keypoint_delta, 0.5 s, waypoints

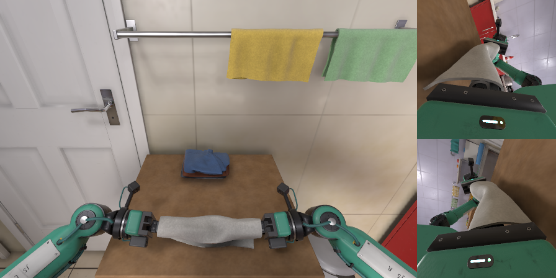R 60 448 297, -98 17 0, 15 87 47, 3. L -60 441 296, 99 16 -1, 14 -87 -47, 4. Base. Head 0 32. Camera 1323, 0 53 85, 100 0 0

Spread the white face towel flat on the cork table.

R499513531501505497504513501 L501512530498515502497507498 B500500500
